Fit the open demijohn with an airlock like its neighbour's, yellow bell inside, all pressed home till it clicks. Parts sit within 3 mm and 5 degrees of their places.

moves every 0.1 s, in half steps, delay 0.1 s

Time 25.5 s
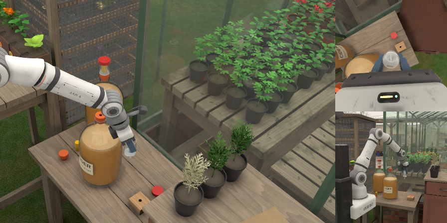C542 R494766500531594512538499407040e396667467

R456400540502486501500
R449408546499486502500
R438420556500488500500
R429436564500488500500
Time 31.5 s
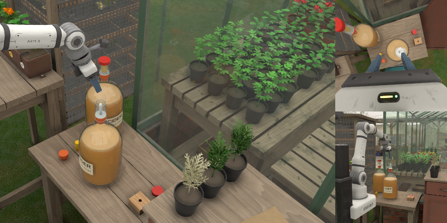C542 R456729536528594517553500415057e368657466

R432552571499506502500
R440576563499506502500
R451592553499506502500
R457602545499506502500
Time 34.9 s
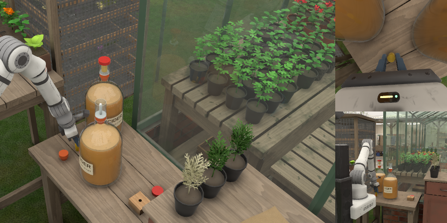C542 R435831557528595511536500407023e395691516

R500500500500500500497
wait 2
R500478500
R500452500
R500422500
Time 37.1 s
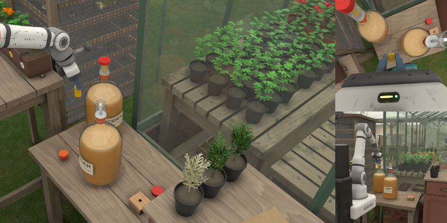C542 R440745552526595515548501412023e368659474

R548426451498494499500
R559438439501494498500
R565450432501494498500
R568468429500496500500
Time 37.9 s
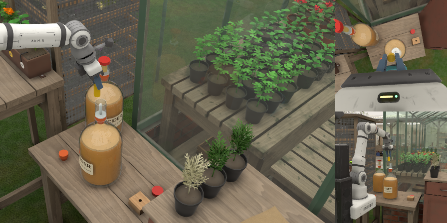C542 R463726528525595517554501416023e371658466

R506504493
hold
hold
hold
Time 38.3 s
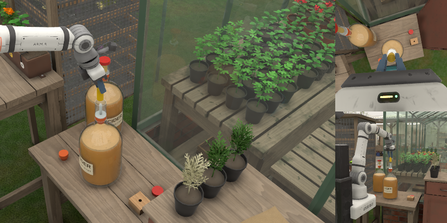C542 R465727526525595517554500416023e371658466

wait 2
R502514501
R502528501
R502538501
R500536500
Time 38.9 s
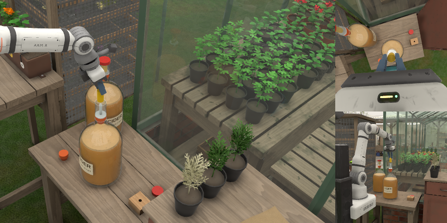C542 R465731527525595517554500416023e372658467

R500536500
R500538500
R500534500
R500526500
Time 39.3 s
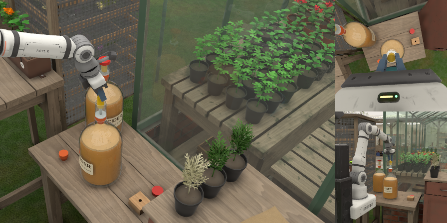C542 R465739527525595517554500416023e374658468

R500514500
hold
hold
hold
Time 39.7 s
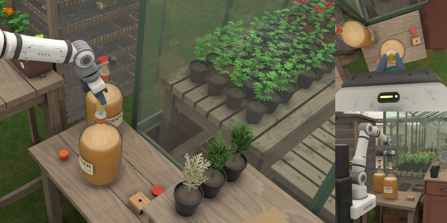C542 R465741527525595517554500416023e374659468

R500498500500500500513
hold
hold
hold
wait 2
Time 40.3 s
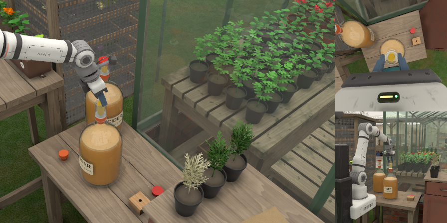C542 R465741527525595517554500416036e374659468

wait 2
R503478497
R512454495
R535434486500502500500
R561436479500504500500
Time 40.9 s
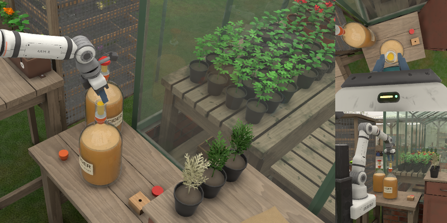C542 R466735526525595517554500416036e374658467

R589458469500504500500
R600486464501504498534
R602522465501506498500
R595548467501508498500
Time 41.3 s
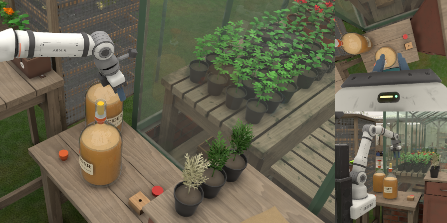C542 R484728520526595516552500414038e383661469

R584570470501508498500
R575580474501506496500
R566588478501508496500
R559594480501508496500
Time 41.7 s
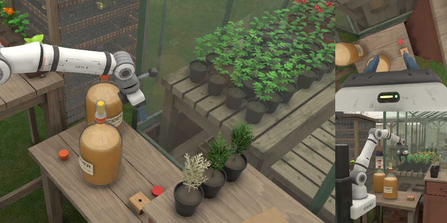C542 R501743514528595515547500412070e397668471

R553600481501508498500
R548602484501508498500
R543604486501508498500
R538606487501508496500
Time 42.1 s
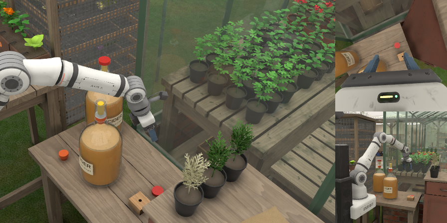C542 R513766510530594514542500409070e411678473

R533606486501508496500
R530608489501508498500
R527608491501508498500
R525610492501508498500
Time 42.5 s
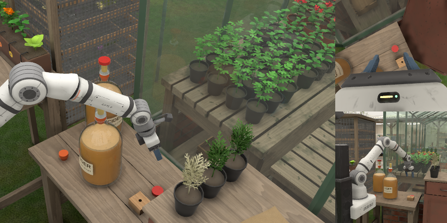C542 R519789508532594513536500407070e421688475

R523610492501508498500
R520612493501506498500
R518612494501506498500
R514610495501506498500
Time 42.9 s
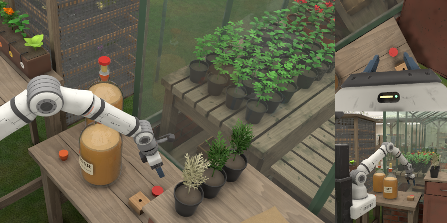C542 R523809506533594512533500405070e429697477

R511606497501506498500
R509600496501504498500
R505580497501502498500
R502554499
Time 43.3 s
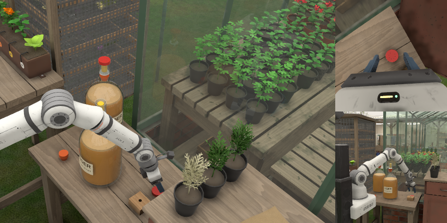C542 R525832506535593511529500404070e438713479

R500526500
hold
hold
hold
hold
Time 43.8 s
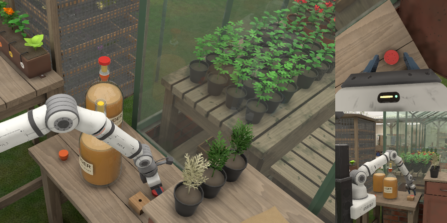C542 R525835506535593511529500404070e439716479

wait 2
R498512499
R498524499
R498528499
R500522500500500500462
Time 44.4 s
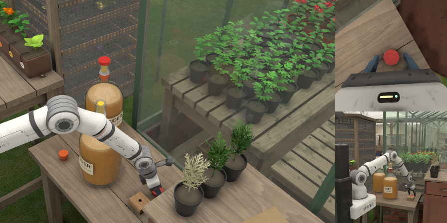C542 R524839505535593511529500404070e440718479

R500512500
hold
R500500500
R500500500
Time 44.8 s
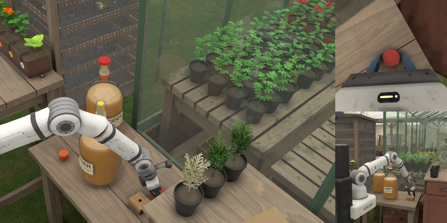C542 R524841505535593511529500404055e440719480

hold
hold
hold
R498476499
R494448500
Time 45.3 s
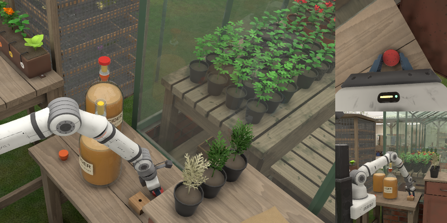C542 R524841505535593511529500404047e440719480

R489414503
R482398504
R480386505
R480382505500498500500
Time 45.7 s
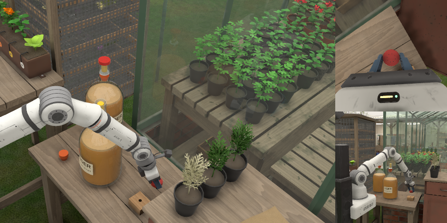C542 R522823506535593511529500404047e435708479

R480384505500494500500
R480384505500494500500
R480384505499492502500
R480384507499492502500
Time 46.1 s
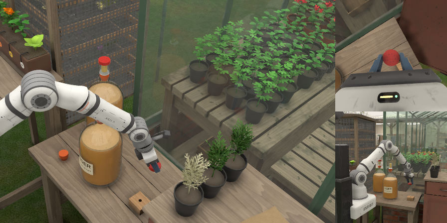C542 R518799507535593512532500405047e425693476

R479384509500492500500
R477384510500492500500
R473384509500490500500
R470386511500490500500
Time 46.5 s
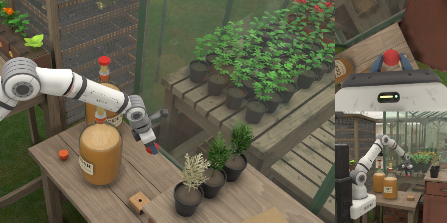C542 R514776509534593514538500407047e415681474

R462390513500490500500
R455392515500490500500
R445398519500490500500
R436404523500490500500
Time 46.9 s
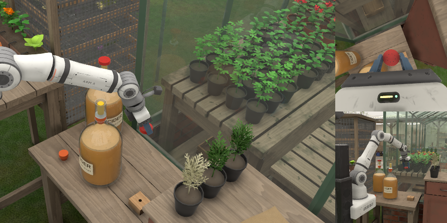C542 R504751512533593516545500411047e400670471

R425416528499490502500
R415428532499492502500
R404446535500492500500
R397460537500492500500
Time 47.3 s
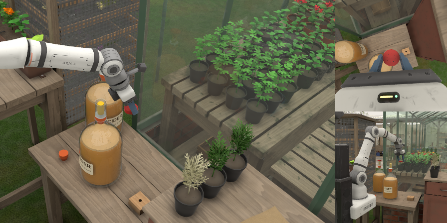C542 R490737518532593518550500413047e389664469

R395476537502492501500
R402488534501494502500
R423502527
R448510517
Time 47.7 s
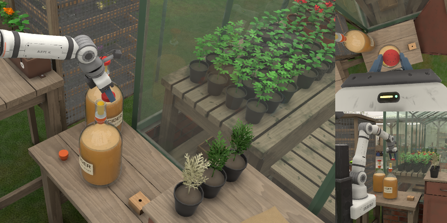C542 R470732525531593520554500416047e373658466

R475510510
hold
hold
hold
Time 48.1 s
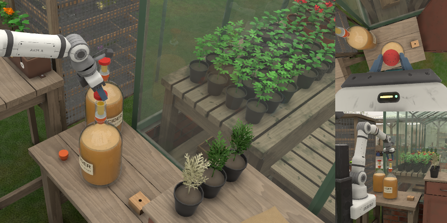C542 R465733527531593520554500416047e369657465

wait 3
R499514498
R499530498
R501534498
R500528500
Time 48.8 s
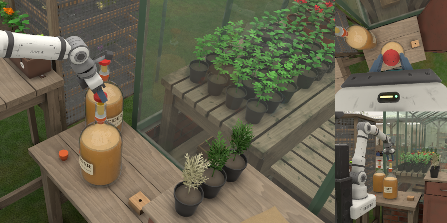C542 R465736526531593520554500416047e370657465

R500522500
R500518500
R500510500
hold
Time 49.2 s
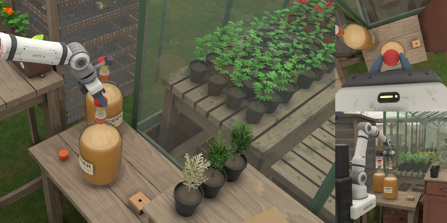C542 R465741526531593520554500416047e371658466

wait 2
R500500500
R500504500
R500508500
R500514500
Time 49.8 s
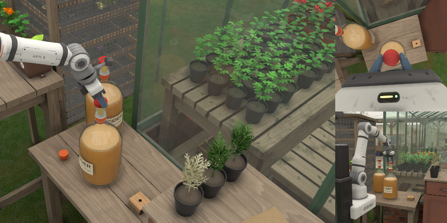C542 R465742526531593520554500416047e371658466

R500516500
R500522500
R500528500
R500530500
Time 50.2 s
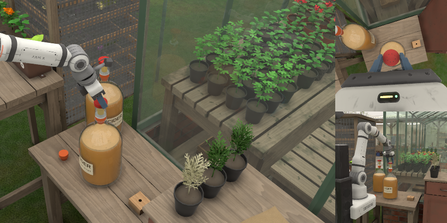C542 R465742526532592521554500416047e371658466

hold
hold
R500520500
R500512500
R500504500
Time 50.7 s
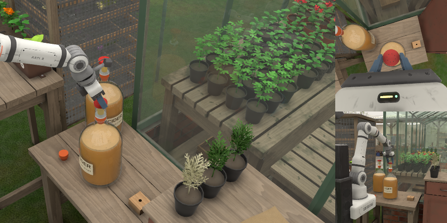C542 R465743526532592521554500416047e371658466

R500498500
hold
hold
hold
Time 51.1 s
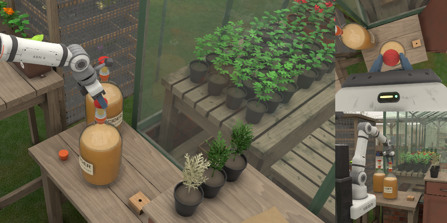C542 R465743526531593520554500416047e371658466

hold
R500498500500500500519
hold
hold
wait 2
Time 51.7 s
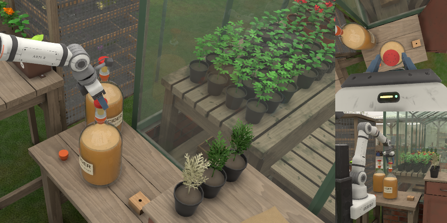C542 R465742526531593520554500416064e371658466

hold
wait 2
R498478499500500500523
R497454497
R488432491
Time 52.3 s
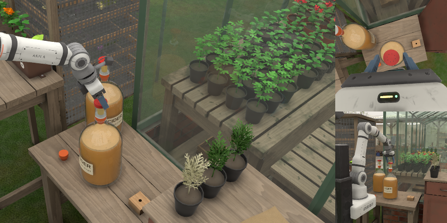C542 R465740526531593520554500416066e371658466

R474428483
R450438468
R429456457
R419474448
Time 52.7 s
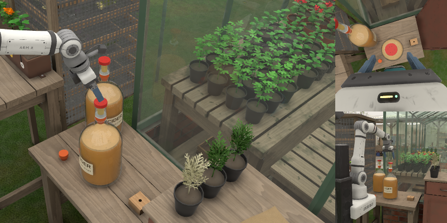C542 R458727522531593520554500416089e363656461

R422486451
R438494459
R456498472
R477500486
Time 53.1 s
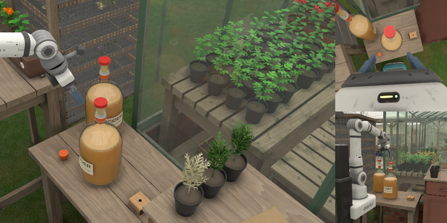C542 R443723513531593520554500416089e348655451

hold
hold
hold
hold
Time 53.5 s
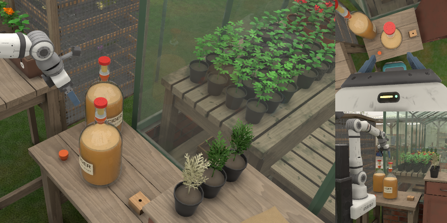C542 R442724512531593520554500416089e345655449

hold
hold
hold
hold
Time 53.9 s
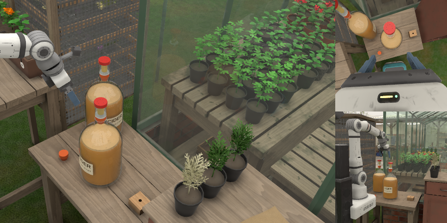C542 R442724512531593520554500416089e345655449

hold
hold
hold
hold
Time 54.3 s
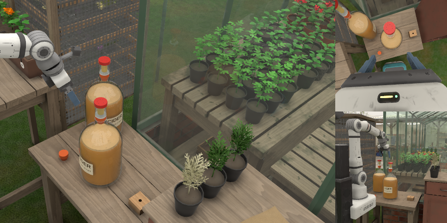C542 R442723512531593520554500416089e345655449

done
